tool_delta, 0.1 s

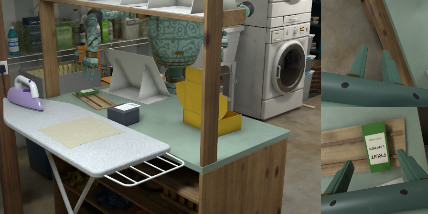R -427 680 2646, -18 98 -11, -58 -1 82, 78. L 332 569 2608, 6 89 -45, -99 -1 -14, 26. Base. Camera 1614, 0 31 95, 100 0 0

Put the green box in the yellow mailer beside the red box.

R499500506500500501497 L500500500 B500500500
